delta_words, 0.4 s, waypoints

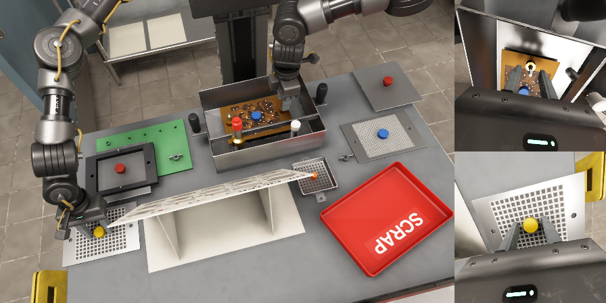R -427 845 261, 5 97 -24, -98 0 -22, 46. L 100 786 626, 0 100 0, 22 0 -98, 36. Base. Camera 865, -8 86 50, 100 9 0

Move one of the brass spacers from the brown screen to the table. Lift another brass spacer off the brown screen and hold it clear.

R right 1 up 20 away 1 tipaway 0 close 10 L right 0 B500500500
